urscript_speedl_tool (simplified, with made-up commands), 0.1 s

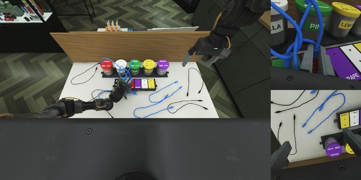R 302 336 319, 0 100 0, -100 0 0, 110. L -44 634 426, 43 30 85, 89 1 -46, 12. Base. Head 0 63. Camera 708, 0 89 46, 100 0 0

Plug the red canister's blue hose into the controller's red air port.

right: speedl(in_tool([0.000, 0.000, 0.000, 0.00, 0.00, 0.00]), a=5)
right: rq_move(0)
left: speedl(in_tool([0.001, 0.008, 0.008, 0.00, 0.00, 0.00]), a=5)
left: rq_move(254)
set_base([0.000, 0.000, 0.00])
set_head([0.00, 0.00])
